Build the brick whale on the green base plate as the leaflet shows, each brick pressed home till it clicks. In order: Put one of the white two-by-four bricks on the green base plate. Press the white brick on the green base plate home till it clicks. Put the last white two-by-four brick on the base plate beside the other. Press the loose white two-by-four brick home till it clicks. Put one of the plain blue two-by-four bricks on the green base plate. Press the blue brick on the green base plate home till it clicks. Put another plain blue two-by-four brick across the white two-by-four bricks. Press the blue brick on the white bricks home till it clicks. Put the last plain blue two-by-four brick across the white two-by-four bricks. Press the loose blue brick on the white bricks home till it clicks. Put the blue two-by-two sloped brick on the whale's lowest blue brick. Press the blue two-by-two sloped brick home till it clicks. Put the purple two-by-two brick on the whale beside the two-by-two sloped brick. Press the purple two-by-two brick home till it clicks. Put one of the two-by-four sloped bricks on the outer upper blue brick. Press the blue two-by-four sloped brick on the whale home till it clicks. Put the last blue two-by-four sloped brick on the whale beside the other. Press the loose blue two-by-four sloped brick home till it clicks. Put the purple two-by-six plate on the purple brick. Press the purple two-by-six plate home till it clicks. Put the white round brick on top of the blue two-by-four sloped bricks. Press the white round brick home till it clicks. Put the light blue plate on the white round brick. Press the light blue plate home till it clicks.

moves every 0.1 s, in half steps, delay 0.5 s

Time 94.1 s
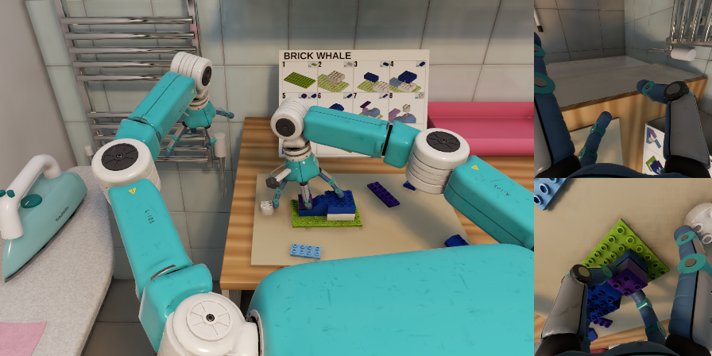C535 R521654445520598502501498600027t500481623i575500622m500521623r425500622e576607413 L458633482496593535435470570046t500530623i596500608m500470623r404500609e441601396

Rt500497500m500502500
Rt500496500m500504500
Rt500494500i506500497m500505500r494500497
R500498500i511500494m500504500r488500494
Ri515500491m500501500r488500493
R500492500t500499500i514500491r489500493
R501480497i511500493r492500494
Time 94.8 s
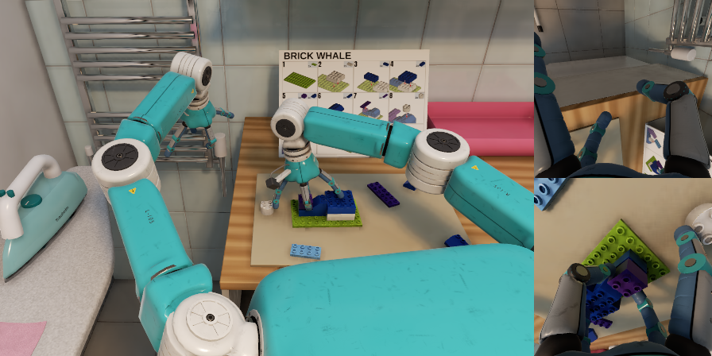C535 R521654445520598501501498600033t500478623i575500622m500524623r425500622e576608413 L458633482496593535435470570046t500530623i596500608m500470623r404500609e441601396

R501472497t500506500i508500494m500495500r490500492
R500470500m500495500r493500494
R500476500501500502500t500506500m500495500
R499486498500500504500t500506500m500495500
R500494500499500507500t500506500m500495500
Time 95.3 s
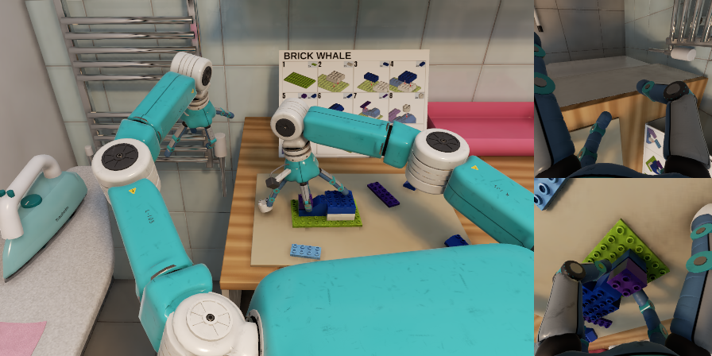C535 R521653445520598502501498600040t500473623i592500612m500527623r411500614e576607413 L458633482496593535435470570046t500530623i596500608m500470623r404500609e441601396

R498498501499500507500t500506500m500495500
R498498501500500509500t500506500m500494500
R498498501499500510500t500506500m500494500
R498498501499500510500t500506500m500494500
R498498501499500510500t500506500m500494500
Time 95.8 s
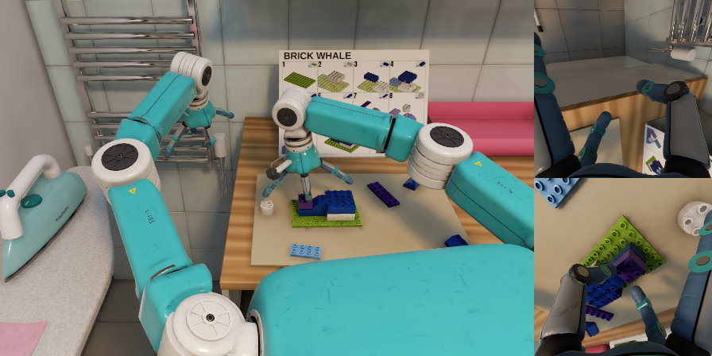C535 R521648445518598502501498600026t500481624i596500609m500521623r404500608e576605413 L458633482496593535435470570046t500530623i596500608m500470623r404500609e441601396

R497496499499500510500t500506500m500494500
R497496499500500509500t500506499m500494499
Rm500494499
R500500500499500503500m500494500
R499504498m500497499
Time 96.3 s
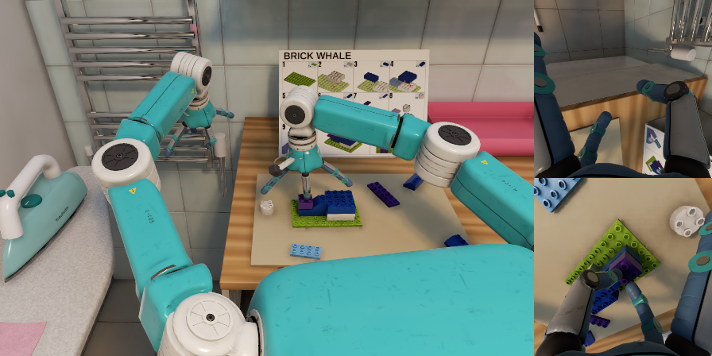C535 R520648446510600501501499600010t500490624i596500608m500513624r404500608e580605415 L458633482496593535435470570046t500530623i596500608m500470623r404500609e441601396

R502508499t500505498i498500501m500493496r502500502
R502514499i495500504r504500503
R500522500i495500504r505500504
R500526500t500506497m500493497r505500504
R499524498t500509495i495500503m500489494r504500503
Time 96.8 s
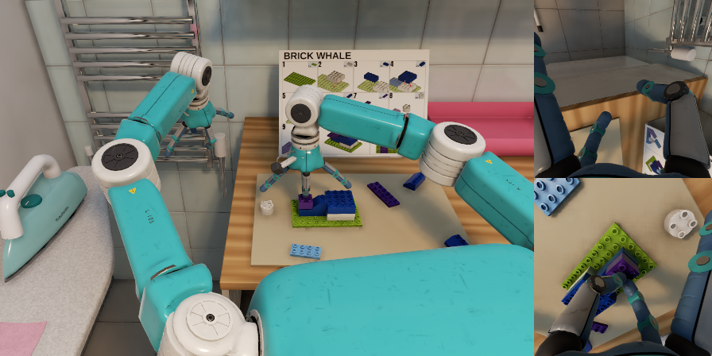C535 R520649446504600500501500600000t500496623i596500608m500507624r404500608e583606417 L458633482496593535435470570046t500530623i596500608m500470623r404500609e441601396

R499526498t500510494i495500504m500488494r505500504
Ri494500504r506500504
Ri494500504r506500504
Ri494500504r506500504
Ri494500503r506500503
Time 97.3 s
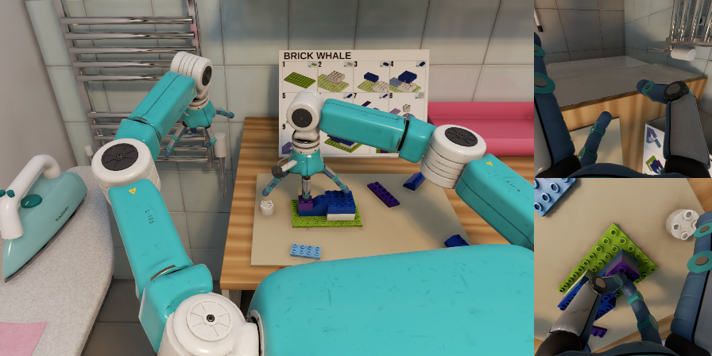C535 R520651446503600501501499600000t500497623i591500612m500505621r409500612e584608417 L458633482496593535435470570046t500530623i596500608m500470623r404500609e441601396

R499518498i494500503r506500503
R499510498i494500503r506500503
R500494500t500507495i498500501m500492496r502500501
R502476499500500500500t500494499i507500497m500506500r494500497
R515466494505500504500t500478501i514500492m500520501r486500492
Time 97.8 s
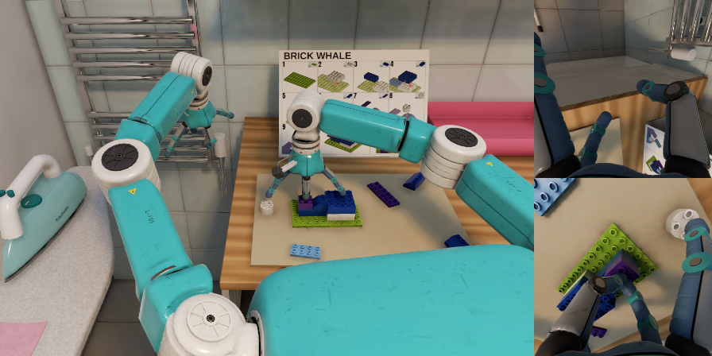C535 R520651446503600501501499600000t500497623i583500618m500504621r416500618e584608417 L458633482496593535435470570046t500530623i596500608m500470623r404500609e441601396

R534470483509496508500t500476500i511500493m500524501r488500492
R558484477516494512500t500495500i508500494m500507502r489500492e602496530
R578494468519492513500t500497499i506500495m500506501r493500494e625498526
R590496461518490511500t500492499i506500495m500510500
R603496454519488513500t500480500m500520500
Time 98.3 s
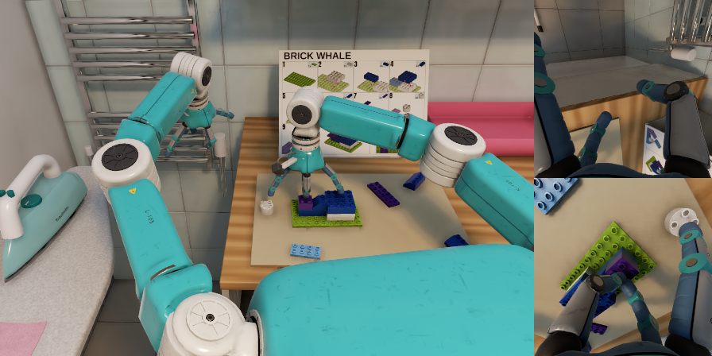C535 R520648446503600501501499600000t500494623i582500619m500506621r419500619e584607417 L458633482496593535435471570046t500530623i596500608m500470623r404500609e441601396

R612498451519486513500t500477500m500523500
R620498448515486506500
R619498447509486500500i501500499
R616498449499488489500
R615500451491488480500
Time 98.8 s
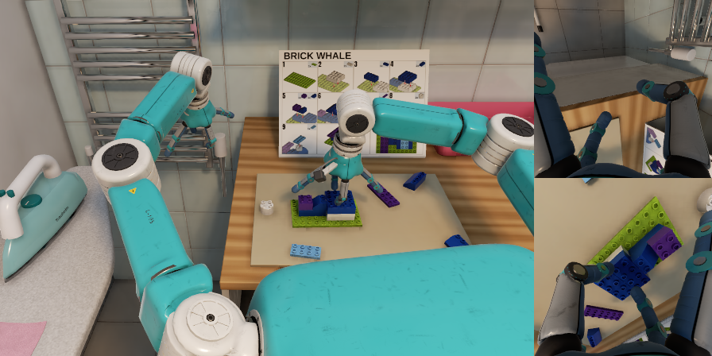C535 R539645438492598516495484599038t500474623i594500610m500525623r405500609e611606423 L458633482496593535435470570046t500530623i596500608m500470623r404500609e441601396

R615506451486488471500
R613514452482488469500
R602518457481490470500e554488461
R585518464483492473500
R555514476488494479500
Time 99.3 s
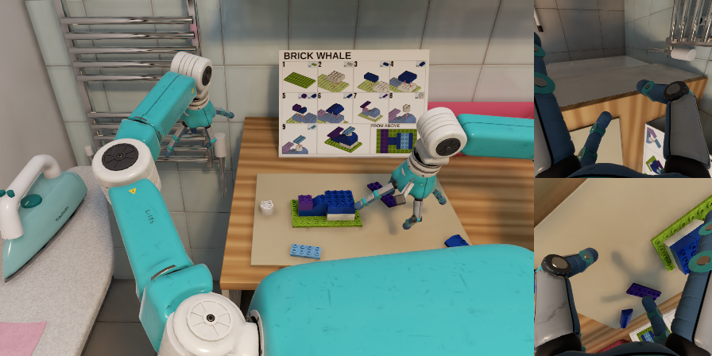C535 R574646424491597521482478596077t500455623i596500608m500545623r404500609e650607414 L458633482496593535435471570046t500530623i596500608m500470623r404500609e441601396

R527510487492498486500e504496495
R510504497495500491500e498492501
R502500499
hold
hold
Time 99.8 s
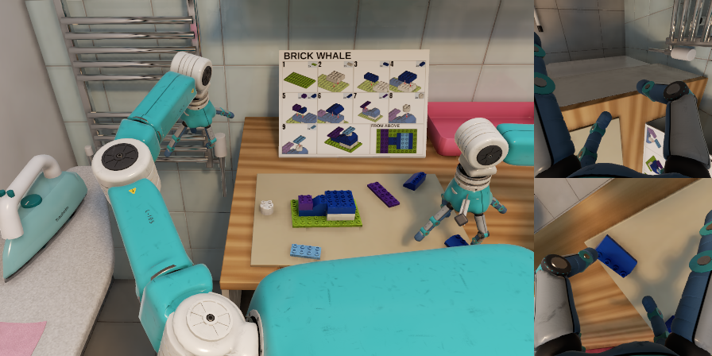C535 R598650413513599508471496596077t500454623i596500608m500545623r404500609e663604406 L458633482496593535435470570046t500530623i596500608m500470623r404500609e441601396

hold
hold
R500506500501500502500
R500518500
R501530502
R501536502503498501500t500504500m500496500
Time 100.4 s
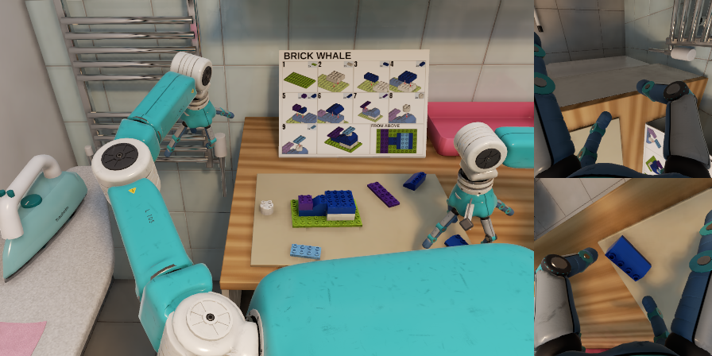C535 R601651413518598505471500596077t500454623i596500608m500545623r404500609e664604405 L458633482496593535435470570046t500530623i596500608m500470623r404500609e441601396

R500532500t500505500m500495500
R499522498500500500500t500505500
R499510498t500505500m500495500
Rt500505500m500495500
Rt500505500m500495500
Rt500505500m500495500
